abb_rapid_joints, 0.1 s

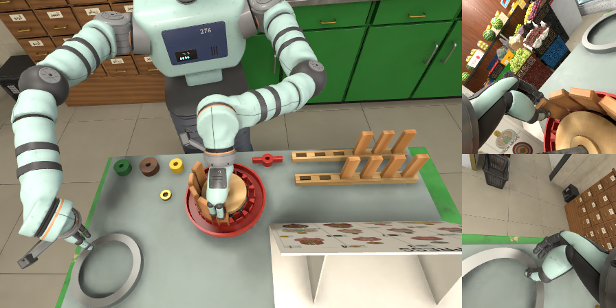R joints 105 46 -123 47 -89 106 -58, 611 -347 59, 24 17 -96, -78 -55 -29, 31, tips 13 17 105, 20 61 105, 6 61 105. L joints 88 26 -52 76 78 -100 79, 627 -3 146, 0 3 -100, -98 20 0, 9, tips 13 -27 105, 20 -49 105, 6 -48 106. Torso joints 219. Base. Camera 892 25 686, -60 2 -80, 15 98 -8
T_ROB_R: MoveAbsJ [105.1,46.0,-123.1,46.7,-89.1,106.3,-57.9], vmax, fine, tool0;
T_ROB_R: g_MoveTo 31.0;
T_ROB_R: Set_thumb [12.7,17.3,104.6];
T_ROB_R: Set_index [20.2,61.0,105.3];
T_ROB_R: Set_middle [5.6,61.0,105.1];
T_ROB_L: MoveAbsJ [87.6,26.4,-52.3,75.9,78.2,-99.8,79.0], vmax, fine, tool0;
T_ROB_L: g_MoveTo 9.2;
T_ROB_L: Set_thumb [12.9,-27.1,105.1];
T_ROB_L: Set_index [20.2,-49.3,105.2];
T_ROB_L: Set_middle [5.9,-48.5,106.3];
Set_torso [219.3];
Set_base [0.0,0.0,0.0];

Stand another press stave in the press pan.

T_ROB_R: MoveAbsJ [105.2,46.1,-123.1,46.8,-89.1,106.2,-57.8], vmax, fine, tool0;
T_ROB_R: g_MoveTo 30.8;
T_ROB_R: Set_thumb [12.5,16.9,104.5];
T_ROB_R: Set_index [20.2,61.3,105.3];
T_ROB_R: Set_middle [5.6,60.9,105.1];
T_ROB_L: MoveAbsJ [88.1,26.6,-52.1,75.8,78.8,-100.2,78.9], vmax, fine, tool0;
T_ROB_L: g_MoveTo 11.3;
T_ROB_L: Set_thumb [13.0,-25.7,105.0];
T_ROB_L: Set_index [20.2,-50.0,105.1];
T_ROB_L: Set_middle [5.8,-49.7,106.0];
Set_base [0.1,-0.1,0.0];
